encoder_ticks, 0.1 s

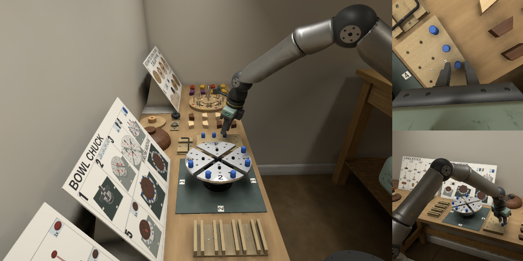R joints 19 49 -19 84 24 36 -19, 605 -340 51, 22 -13 -97, -49 -87 0, 28. Torso joints 497. Base. Camera 715 541 556, 1 -87 -50, -100 0 -2
2267,2603,1835,2999,2326,2462,1831,28,497,0,0,2048

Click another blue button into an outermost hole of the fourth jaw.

2266,2610,1835,2999,2328,2455,1835,28,497,0,0,2048
